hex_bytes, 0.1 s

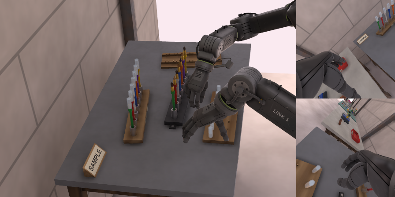R 88 991 1416, -8 100 -1, -53 -5 -84, 24, tips 13 21 104, 20 58 105, 5 58 105, -8 34 55, -18 33 50. L 80 812 1006, 0 100 0, 97 0 -22, 81, tips 13 10 103, 18 -89 104, 3 -90 105, -11 -90 102, -24 -88 86. Base. Camera 1929, -5 56 83, 100 9 0

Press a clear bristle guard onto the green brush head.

88782C8AB81C822796B2C800800800800800800800800800800800800800800800800800800800800800000800800800800800800800800800800800800800800800800800800
